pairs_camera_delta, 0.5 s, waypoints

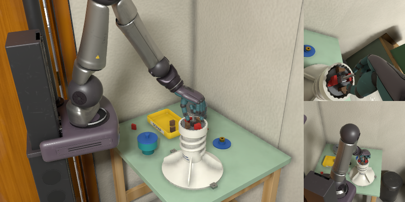R 159 60 1277, 10 93 37, 98 -3 -18, 22, tips 15 21 124, 15 72 126, 7 44 74, -10 41 64, -22 40 58. Base. Camera 1577, -4 -87 -48

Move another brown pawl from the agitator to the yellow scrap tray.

position x=-26 y=-7 z=+2 rotation rx=+9.8 ry=+40.1 rz=+22.3 grip=-1 thumb thumb_x=+0 thumb_y=+0 thumb_z=+0 index index_x=+0 index_y=+1 index_z=+0 middle middle_x=+0 middle_y=+0 middle_z=+0 ring ring_x=+0 ring_y=-1 ring_z=+2 little little_x=+0 little_y=-1 little_z=+2 | base forward=+0 left=+0 turn_left=+0.0
